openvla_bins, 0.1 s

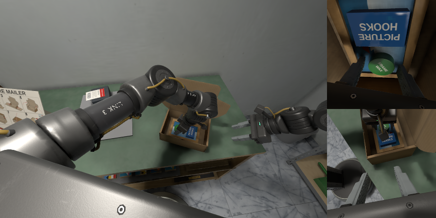R 315 104 595, -60 32 73, 31 -75 59, 50. L 91 110 777, -29 44 85, -53 67 -52, 64. Base. Head 15 52. Camera 1513, 0 -62 -79

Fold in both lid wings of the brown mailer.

136 112 134 132 120 135 103 128 116 113 128 128 128 147 128 128 128 128 128
